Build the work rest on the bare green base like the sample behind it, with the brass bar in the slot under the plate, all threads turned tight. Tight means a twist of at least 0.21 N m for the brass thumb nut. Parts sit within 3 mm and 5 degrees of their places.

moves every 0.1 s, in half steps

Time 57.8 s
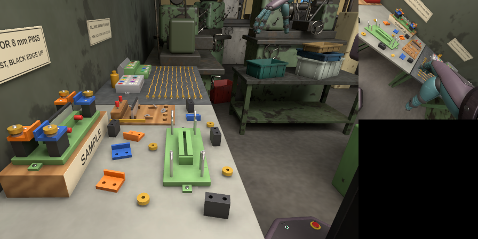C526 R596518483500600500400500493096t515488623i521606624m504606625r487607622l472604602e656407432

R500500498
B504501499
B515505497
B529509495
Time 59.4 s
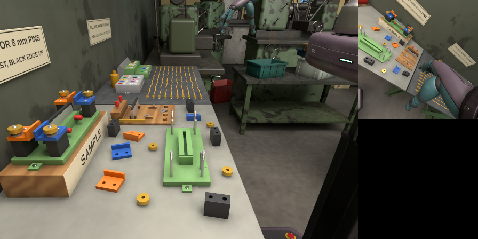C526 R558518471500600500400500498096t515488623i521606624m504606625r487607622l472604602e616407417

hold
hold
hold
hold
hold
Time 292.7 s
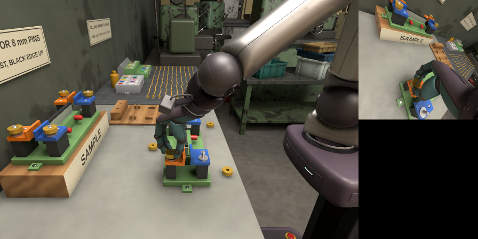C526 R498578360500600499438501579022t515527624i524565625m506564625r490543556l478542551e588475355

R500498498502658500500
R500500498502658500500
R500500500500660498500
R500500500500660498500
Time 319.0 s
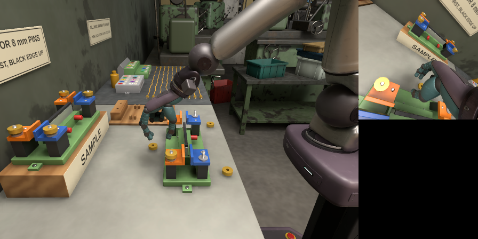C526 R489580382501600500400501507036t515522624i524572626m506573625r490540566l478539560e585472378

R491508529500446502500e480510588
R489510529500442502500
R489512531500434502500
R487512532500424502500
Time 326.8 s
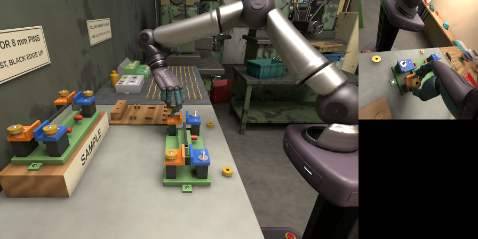C526 R498576422500600500564500423022t515527624i524563625m507565625r490542556l478542551e560501428

R502500500500488500500
hold
R502498498
hold
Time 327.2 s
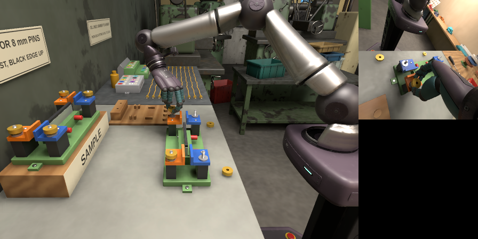C526 R498576422500600500568500427022t515527624i524563625m507565625r490542556l478542551e560502427

hold
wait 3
R502506498
R504512501
R504516501t502513497r500501500
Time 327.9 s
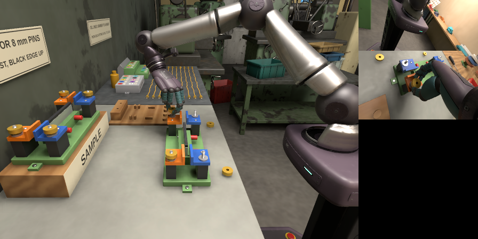C526 R498577422500600500568500427022t515527624i524563625m507564625r490542556l478542551e559502427

R502514500500508500500
R502510498500550500500
R502504498500596500500
R502500498500632502500
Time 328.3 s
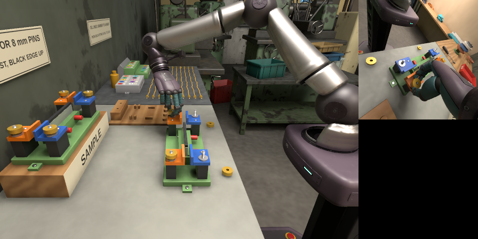C526 R498579422500600500543500410022t514527624i524563625m507564625r490543556l478542551e563500429

R502500498500650500500
R502500498498658500500
R502500498498660500500
R502500498498662502500i499494499
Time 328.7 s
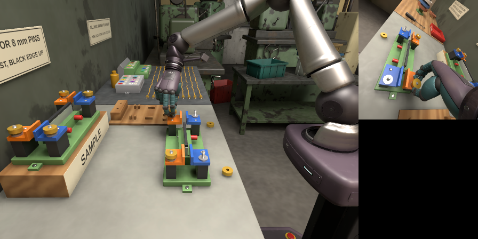C526 R497579422501600500459501409022t514526624i524562625m507564625r490543556l478542551e578488426

R502500498500662502500
R502500498500662502500
R504502499500656500500
R504500499500632502500
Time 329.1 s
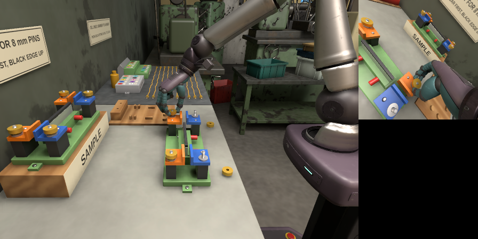C526 R497579422501600500404501473022t513527624i524562625m507564625r490543556l478542551e588476410

R504500499502604502500t505514496
R504502499502584502500
R505502497502574502500
R503500496500568502500e483492416
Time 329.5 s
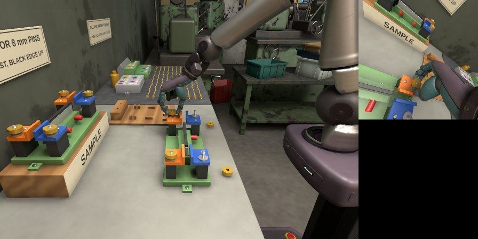C526 R497579422501600500401501517021t514528624i524563626m507565625r490543556l478542551e589472395

R503500496500566500500t504512497i498492497e479498418
R503500496500564500500
R503500496500562500500e472506419
R503500496502562500500e472508423
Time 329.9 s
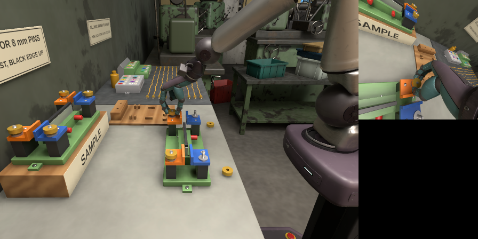C526 R497579422500600499416501554021t515528624i524564625m506565625r490543556l478542551e585472382

R503502496502568500500
R501500496502584498500e456524410
R501500496502600498500
R500500498502618498500
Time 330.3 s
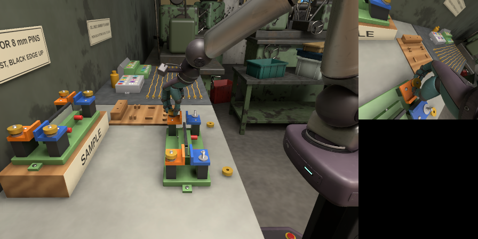C526 R497579422500600499450501586021t515528624i524564625m506565625r490543556l478542551e579475369

R500500498502634500500
R502500498502648500500
R502500498502656498500
R501500496502658498500
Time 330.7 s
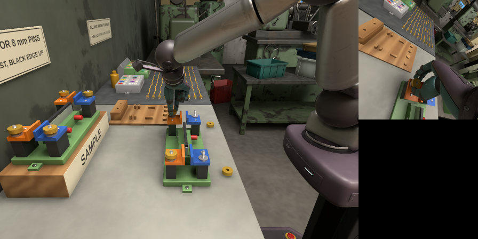C526 R498579423499600500528501596022t516527624i524563625m506564625r490543556l478542551e564486356

R501500496500660498500
R501500496500632498500
R501500496498586498500
hold
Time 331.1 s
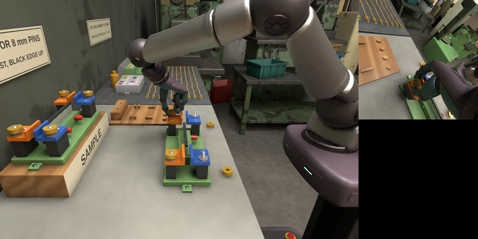C526 R498579422500600501582500557022t516527624i524563625m506565625r490543556l478542551e548499357

Rt501513497i499492498
hold
hold
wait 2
R502498500t500506499i499496499m500497499
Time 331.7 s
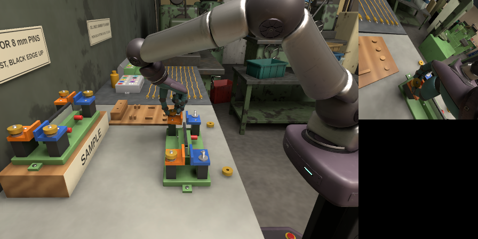C526 R498579422500600500584500554021t516528624i525564625m507565625r490543556l478542551e546501358

R502496500500492500500t501500500i500499500m500499500
R500492500500450500500t500498500i500502500m500502500
R500488500500402500500t500496500i500504500m500504500
R500488498500366500500i500504500m500504500
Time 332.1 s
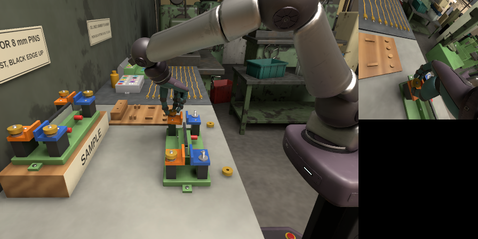C526 R497578422500600500564500577027t516525624i525567626m507568625r490543556l478542551e550497356

R502492498500350500500t500498500i500503500e619404501
R502496498502342500500i499503500r500499504l500499503e625404530
R500498498502342500500
R501500494502350500500t499500500r500497504l501497504
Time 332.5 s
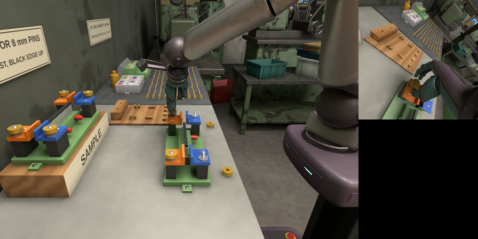C526 R497578422500600499483501599031t516524624i524570626m507570626r490542560l478541554e569482359

R503500494500360500500r500499505l501499504
R503500496500378502500r500499505l501499504
R502496498502398502500l500500503
R502494500501416504500r500500502
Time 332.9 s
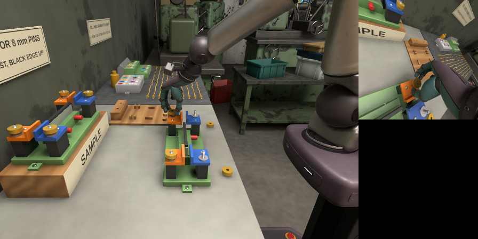C526 R497578421501600499426502568032t515523624i524570626m507570626r490540565l479539558e582473374

R502494502501426504500r500500502l500500501e538486579
R504494503502432502500r500500501
R504496503502434502500e526496575
R504496503502434502500
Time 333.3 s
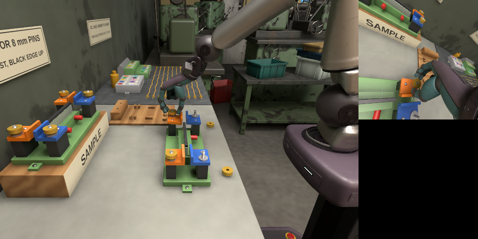C526 R498578421501600500406501535032t515524624i524570626m507570626r490540566l478539559e588472386

R502496502500432502500e518504576
R502496502500432502500
R500496500500428502500
R500496500500410502500
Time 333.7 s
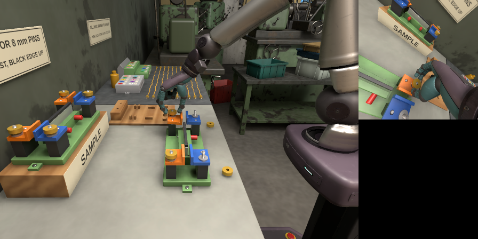C526 R498578421501600500400501497032t515524624i524570626m507570626r490540566l478539559e590472398

R500496500500386502500
R502496502498364502500
R502498502498352502500
R503498505498344502500
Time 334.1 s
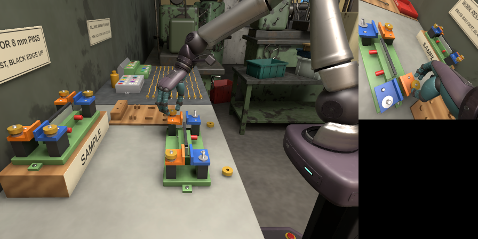C526 R497577421500600501428501431032t515523624i524570626m507570626r490540566l478539559e586479415

R505500505498342502500
R505502507500340500500
R505504505500340498500
R503506505502340498500
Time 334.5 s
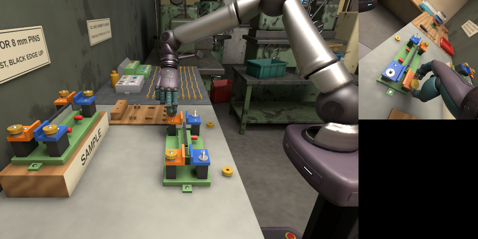C526 R497577422499600500508500400032t515523624i524570626m507570626r490540566l478539559e573492428

R504506503503342496500
R502504502503376496500
R502502500501424496500
hold
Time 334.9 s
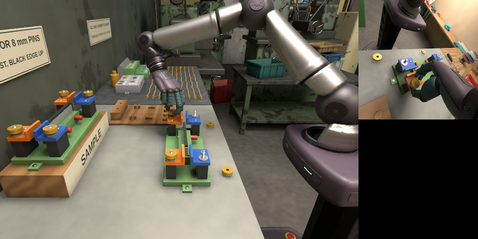C526 R497578422499600499566500425032t515523624i524570626m507570626r490540566l478539559e560502428

hold
hold
hold
Rt500505500i500494500m500494500
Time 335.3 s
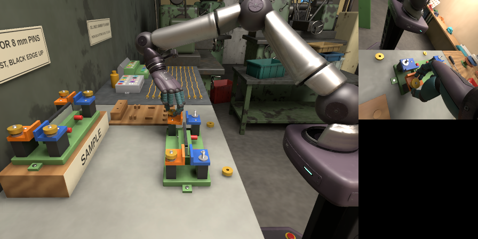C526 R497578422500600499568500427032t515523624i524570626m507570626r490540566l478539559e559502428

R502500500502500500500
Ri500494500m500494500
Rt500499500i500493500m500494500
Rt500501499i500498499m500498499
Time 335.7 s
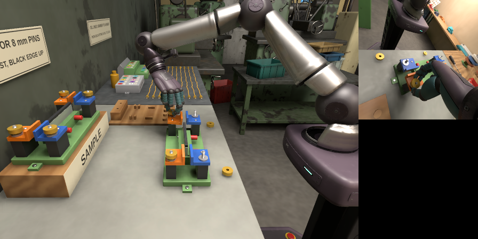C526 R498578422500600500568500427024t515525625i524564626m507564626r490540566l478539559e559502428

Rt501507498i499497498m500497498r500500499
Rt501513497i499496498m499496497r500500497l501501498
Rt501515497i499494499m499494498
R502498498500514500500i499494499r500500497l501501497
R502498498500558500500i499493498r500500497
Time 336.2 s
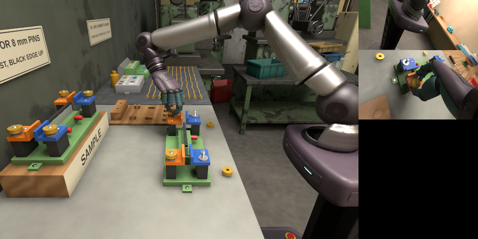C526 R497578422500600500567500426022t515527624i524564626m506565626r490540563l479540557e559502428

R502498498500606500500t501512497m500493497l500500498
R502498498500638500500r500500497l500500498
R502498498498652502500
R502498498498658502500t502513497i499495499r500501497l500501498
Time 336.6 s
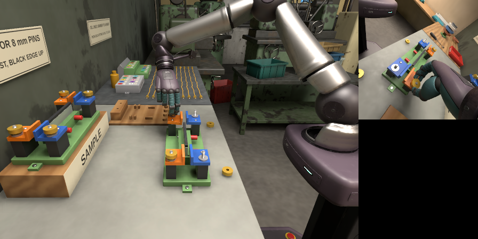C526 R498578422500600501508501400022t514527624i524563625m506564625r490540560l479540554e571494429

R502498498498660502500
R502498498500660500500
R504498499500660500500m500494498r500501498l500501498
R504498499500660502500
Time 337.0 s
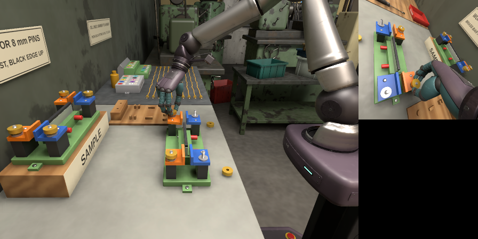C526 R497578422501600500428501431022t514526624i524563625m506564625r490541558l478541553e585481418

R504498499500652502500
R504498499502626502500r499501499
R504498499502598502500
R504498499502578502500
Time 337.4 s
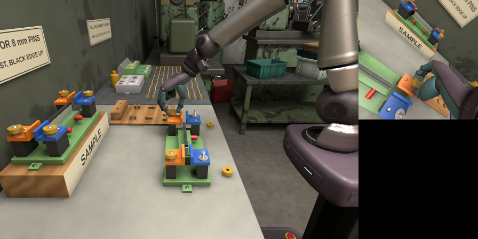C526 R497578422501600500400501499022t513528624i524563626m507565626r490542556l478542551e590473401

R505500497502568502500
R503500496502566500500t504512497i498493498m499492497r500501500
R503500496500564500500e480498420
R503498496500564500500
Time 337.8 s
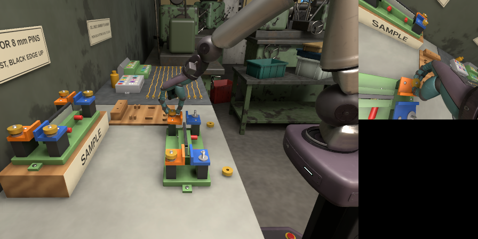C526 R498578422500600499407500536022t514528624i524564626m506565626r490543556l478542551e588472388

R503498496500564500500e477504426
R503500496502564498500
R503500496502572498500e466514422
R503500496502588498500
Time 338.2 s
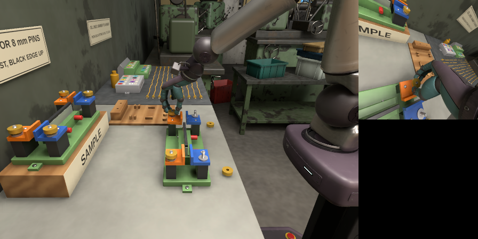C526 R498579422500600498426501567021t515528624i523564626m506565626r490543556l478542551e583473376

R502498498504604499500
R502498498504624499500
R502498498505640497500t501511497
R502498498502652498500
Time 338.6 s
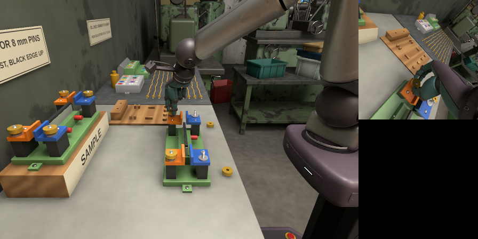C526 R497578422499600499481501598021t516528624i523564626m506565625r490543556l478542551e572479361

R501498496502656498500
R501498496500658498500
R501500496500654498500
R503500496498618498500
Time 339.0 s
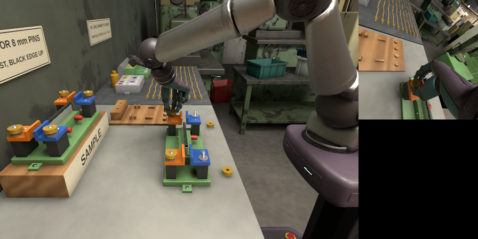C526 R497578422499600500564500577022t515528624i523564626m506565625r490543556l478542551e553495356

hold
R503498496498530498500
hold
Rt499511497
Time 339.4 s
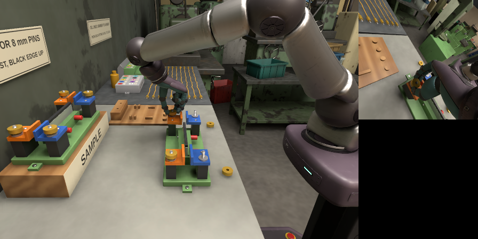C526 R497578422500600500584500554022t516528624i524564626m506565625r490543556l478542551e546500359

hold
hold
R502496498t499507499i499495499m500496499
R502494498500490500500t500501500i500499500m500499500
R502494498500448502500t500498500i500502500m500502500e538464488
